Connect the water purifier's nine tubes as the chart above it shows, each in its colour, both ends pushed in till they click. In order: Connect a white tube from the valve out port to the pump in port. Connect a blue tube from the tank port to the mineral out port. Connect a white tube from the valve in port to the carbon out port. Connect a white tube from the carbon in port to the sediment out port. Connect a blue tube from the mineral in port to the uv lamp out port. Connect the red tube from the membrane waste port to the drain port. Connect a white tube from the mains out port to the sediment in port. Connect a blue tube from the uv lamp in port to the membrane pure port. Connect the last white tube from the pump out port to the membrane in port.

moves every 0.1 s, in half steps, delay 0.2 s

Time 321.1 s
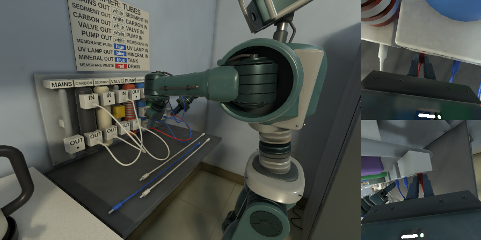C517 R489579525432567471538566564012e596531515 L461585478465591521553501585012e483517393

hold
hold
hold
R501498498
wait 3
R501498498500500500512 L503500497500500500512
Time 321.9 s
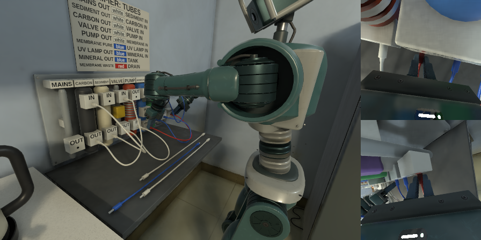C517 R489579525432567471538566564012e596531515 L461585478465591521553501585012e483517393

hold
R500500500
hold
hold
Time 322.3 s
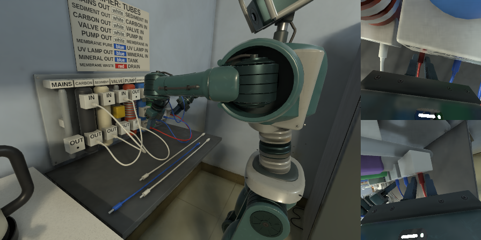C517 R489579525432567471538566564024e596531515 L461585478465591521553501585023e483517392

R506498500 L503496500
R513494500 L505492497
R527488499500500497500 L516484490500498500500
R538484495500502497500 L528476482
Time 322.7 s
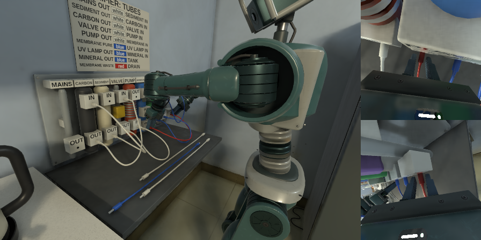C517 R489579525432567471538566564024e597531515 L461585478465591521553501585024e483516392

R554482485500506497500 L544474472497494500500
R569484474501508496500 L562478463498490499500
R581488463502512494500 L576484454500486500500
R586492454502514491500 L585492446500484500500
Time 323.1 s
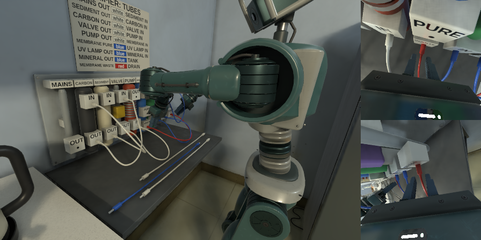C517 R497576524432569473541566563024e606528516 L467580474464591520551502586024e480513389

R587498450501516490500 L583496442499480502500
R581500453501518490500 L576498441497478500500
R570504460502522488500 L558500437498476499500
R557508470503524487500 L537504429498472499500
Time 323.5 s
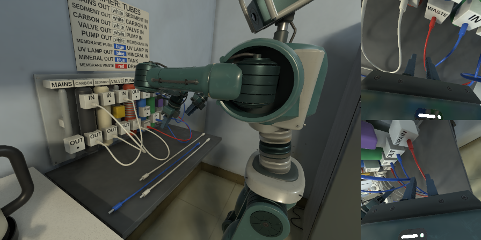C517 R516574515434573481552562559024e625518515 L484578462462591516541501591024e477509386

R543512476503528484500 L515508424499468502500
R534516484501530483500 L499510421499466502500
R530518489501532483500 L492510420498466499500
R530518489504532483500 L490510419498464499500
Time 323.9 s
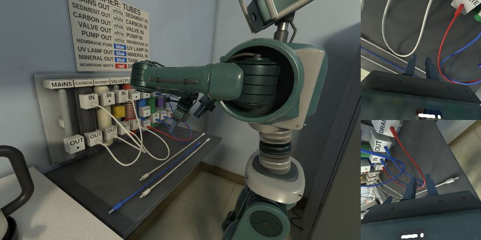C517 R529575507440579495567555550024e634510512 L493578447459591508521501598024e475509382

R530516489504534483500 L492510417500464500500
R530514489503534484500 L492510417499466502500
R530516489503534484500 L489510420497464500500e483516449
R527518489504532483500 L489512426497464500500
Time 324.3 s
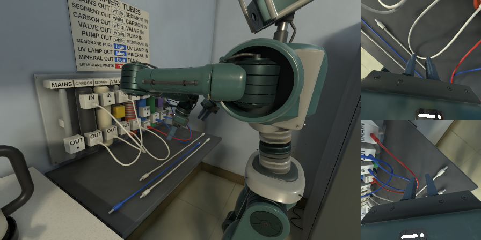C517 R536579505451586510584544533024e634511512 L491580430459591497495501600024e470510372

R523522491504532483500 L488516430500466500500
R518524494504532483500 L486520439500466500500
R514526499504532483500 L483524446499464502500
R509528502504532483500 L479526454499464502500
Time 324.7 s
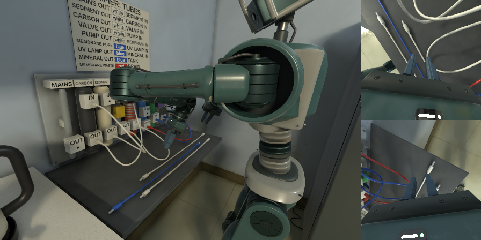C517 R542583503466591523594532511024e630515513 L488583413461591486469501595024e467514361

R506530502504534483500e447538507 L478528458500466500500
R507530501504534483500 L479530459500466500500
R506530500504532483500 L478530458499466502500
R508530499503532481500 L478528458499466502500
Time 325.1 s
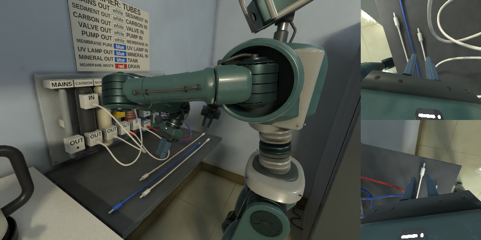C517 R544589503485594532597519488024e620524515 L484589402466591476445501583024e466517353

R506530500504532483500 L479528459500466500500
R502528501503530484500 L478528464500466500500
R496524505503526487500 L475524471500470500500
R491518508503522490500 L472518484500476500500
